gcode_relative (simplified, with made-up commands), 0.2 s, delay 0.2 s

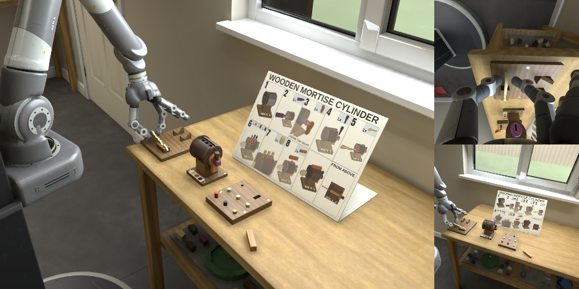R 480 11 850, -1 -27 -96, 97 -22 5, 19, tips 0 -22 176, 30 124 157, 0 20 178, -30 125 157. Camera -364 -1014 1597, 64 56 -52, 66 -75 0

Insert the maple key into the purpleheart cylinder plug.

G91 G1 X0.2 Y0.3 Z-0.8 A0.0 B0.0 C0.0 S7.4
M100 (thumb) 0.0 1.9 0.0
M100 (middle) 0.0 -2.0 0.1
